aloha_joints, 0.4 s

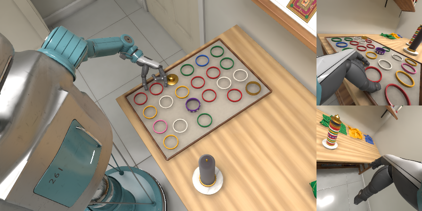R joints 42 48 -26 103 49 -81 20, 527 -316 306, 0 0 -100, 99 15 0, 96, tips 15 -12 123, 21 106 124, 4 106 125. L joints -37 22 41 57 125 -69 -59, 104 475 20, 38 -70 -60, -88 -48 0, 46, tips 15 -5 124, 15 -89 125, 6 -43 74. Torso joints 437. Base. Camera 536 -84 1119, -31 38 -87, 91 38 -15
[-0.651, 0.382, 0.720, 0.999, 2.174, -1.210, -1.022, 0.48, 0.015, -0.005, 0.124, 0.015, -0.089, 0.125, 0.006, -0.043, 0.074, 0.741, 0.834, -0.452, 1.805, 0.848, -1.418, 0.343, 1.00, 0.015, -0.012, 0.123, 0.021, 0.106, 0.124, 0.004, 0.106, 0.125, 0.437, 0.000, 0.000, 0.000]

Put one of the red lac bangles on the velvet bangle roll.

[-0.623, 0.388, 0.717, 0.944, 2.174, -1.230, -1.052, 0.48, 0.015, -0.005, 0.124, 0.015, -0.088, 0.125, 0.006, -0.043, 0.074, 0.742, 0.833, -0.453, 1.805, 0.847, -1.419, 0.343, 1.00, 0.015, -0.012, 0.123, 0.021, 0.106, 0.124, 0.004, 0.106, 0.125, 0.437, 0.000, 0.000, 0.000]
